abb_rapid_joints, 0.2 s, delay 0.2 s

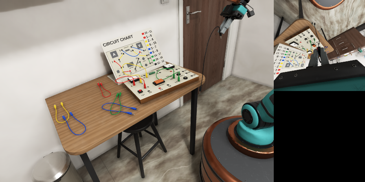R joints 4 -33 122 37 101 -92, 292 117 1043, -13 61 -78, -99 -7 11, 10. Base. Camera -513 671 1298, 85 -8 -52, -18 -97 -15
MoveAbsJ [4.2,-33.1,122.0,37.4,100.7,-91.9], vmax, fine, tool0;
g_MoveTo 10.1;
Set_base [0.0,0.0,0.0];

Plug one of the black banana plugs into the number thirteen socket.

MoveAbsJ [9.2,-19.4,118.9,37.3,100.3,-107.7], vmax, fine, tool0;
g_MoveTo 0.0;
